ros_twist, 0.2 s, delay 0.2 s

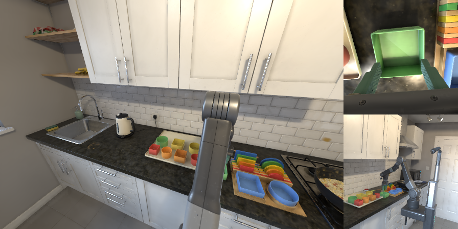R 557 -130 109, 1 0 -100, -6 -100 0, 66. Base. Camera -79 24 691, 88 25 -40, 27 -96 0

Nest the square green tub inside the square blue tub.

twist: {linear: {x: -0.003, y: 0.001, z: -0.117}, angular: {x: 0.00, y: 0.00, z: 0.00}}
gripper: {position: 0.066}
cmd_vel: {linear: {x: 0.000, y: 0.000}, angular: {z: 0.00}}
